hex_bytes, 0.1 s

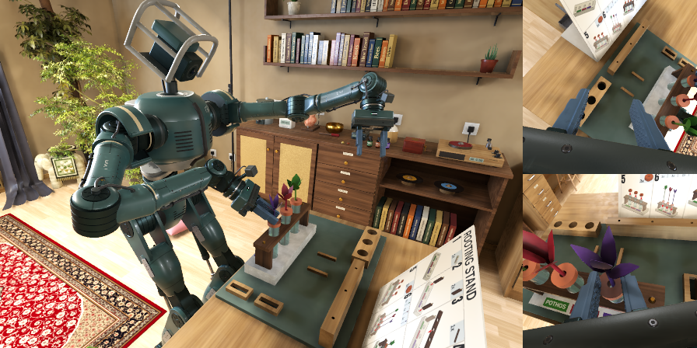R 43 438 711, 81 58 -12, -15 0 -99, 26. L 323 276 810, -7 84 -54, -99 0 13, 54. Base. Camera 616, 1 40 92, 100 -2 0

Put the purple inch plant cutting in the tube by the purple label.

7F98027CA800800800C47800800800800800800819800800800
